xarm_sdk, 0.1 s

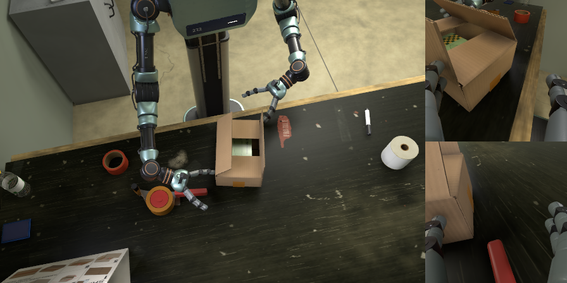R 623 -179 78, 42 83 -37, 89 -45 -1, 126, tips 0 -75 146, 12 74 147, -12 74 147. L 339 104 133, 28 -89 -37, -95 -31 1, 126, tips 0 75 145, 12 -74 147, -12 -74 146. Base. Camera 1084 -205 1318, -47 7 -88, 24 97 -5
right.set_servo_cartesian([622.5, -178.5, 77.8, -179.0, -68.1, 62.3])
right.set_gripper_position(850)
right.move_thumb(0.0, -75.0, 145.6)
right.move_index(11.5, 74.3, 146.5)
right.move_middle(-11.5, 73.9, 146.6)
left.set_servo_cartesian([339.2, 103.5, 132.9, 178.0, -68.3, -70.1])
left.set_gripper_position(850)
left.move_thumb(0.0, 75.4, 145.4)
left.move_index(11.5, -73.7, 146.9)
left.move_middle(-11.5, -74.0, 146.5)
base.move(0.0, 0.0, 0.0)

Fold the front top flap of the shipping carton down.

right.set_servo_cartesian([643.6, -163.2, 78.7, -179.3, -67.7, 61.2])
right.move_thumb(0.0, -74.7, 145.6)
right.move_index(11.5, 74.2, 146.6)
right.move_middle(-11.5, 73.9, 146.7)
left.set_servo_cartesian([316.6, 85.9, 132.8, 178.4, -68.3, -68.0])
left.move_thumb(0.0, 75.3, 145.5)
left.move_index(11.5, -72.8, 147.2)
left.move_middle(-11.5, -73.3, 147.1)
base.move(-0.2, 0.2, 0.0)
